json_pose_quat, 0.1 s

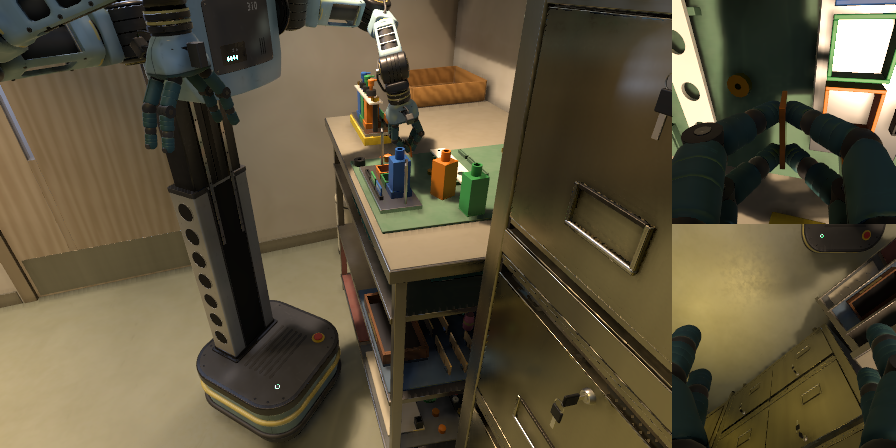R 303 -329 1209, 0 0 -100, 0 100 0, 112, tips 19 -66 131, 19 66 131, -19 66 131, -19 -66 131. L 391 301 973, 11 21 -97, -76 -61 -22, 0, tips 19 6 130, 19 -7 130, -19 -7 131, -19 6 131. Base. Camera 822 -736 1402, -47 71 -52, 85 52 -6
{"right": {"position": [0.303, -0.329, 1.209], "rotation": [0.002, 0.000, -1.000, 0.000], "gripper": 0.112, "thumb": [0.019, -0.066, 0.131], "index": [0.019, 0.066, 0.131], "middle": [-0.019, 0.066, 0.131], "ring": [-0.019, -0.066, 0.131]}, "left": {"position": [0.391, 0.301, 0.973], "rotation": [0.118, -0.897, 0.426, -0.007], "gripper": 0.000, "thumb": [0.019, 0.006, 0.130], "index": [0.019, -0.007, 0.130], "middle": [-0.019, -0.007, 0.131], "ring": [-0.019, 0.006, 0.131]}, "base": [0.000, 0.000, 0.000]}

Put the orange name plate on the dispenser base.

{"right": {"rotation": [0.001, 0.000, -1.000, 0.000]}, "left": {"position": [0.327, 0.259, 0.956], "rotation": [0.152, -0.892, 0.425, -0.004], "gripper": 0.001, "thumb": [0.019, -0.020, 0.113], "index": [0.019, 0.031, 0.097], "middle": [-0.019, 0.033, 0.096], "ring": [-0.019, -0.035, 0.096]}}
